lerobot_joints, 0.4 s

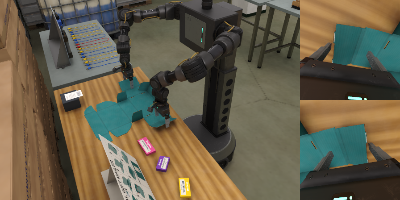R joints 91 26 -123 92 -58 0 -26, 531 -243 43, -1 -1 -100, 2 -100 1, 110. L joints 91 26 -123 94 -58 -1 -21, 520 229 43, -1 1 -100, 2 -100 -1, 110. Torso joints 779. Base. Camera 1062 1253 1117, -33 -71 -62, -88 47 -7
{"right_j1.pos": 91.1, "right_j2.pos": 26.4, "right_j3.pos": -123.1, "right_j4.pos": 91.8, "right_j5.pos": -58.0, "right_j6.pos": 0.1, "right_j7.pos": -25.9, "right_grip.pos": 100, "left_j1.pos": 90.9, "left_j2.pos": 25.5, "left_j3.pos": -122.6, "left_j4.pos": 94.1, "left_j5.pos": -58.3, "left_j6.pos": -1.3, "left_j7.pos": -20.7, "left_grip.pos": 100, "t1.pos": 779.3, "forward.pos": 0.0, "left.pos": 0.0, "turn_left.pos": 0.0}

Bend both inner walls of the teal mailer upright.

{"right_j1.pos": 91.1, "right_j2.pos": 31.7, "right_j3.pos": -118.2, "right_j4.pos": 94.6, "right_j5.pos": -52.4, "right_j6.pos": 4.9, "right_j7.pos": -28.4, "right_grip.pos": 100, "left_j1.pos": 90.6, "left_j2.pos": 31.3, "left_j3.pos": -117.6, "left_j4.pos": 97.4, "left_j5.pos": -51.8, "left_j6.pos": 2.0, "left_j7.pos": -23.5, "left_grip.pos": 100, "t1.pos": 779.6, "forward.pos": 0.1, "left.pos": 0.0, "turn_left.pos": 0.0}
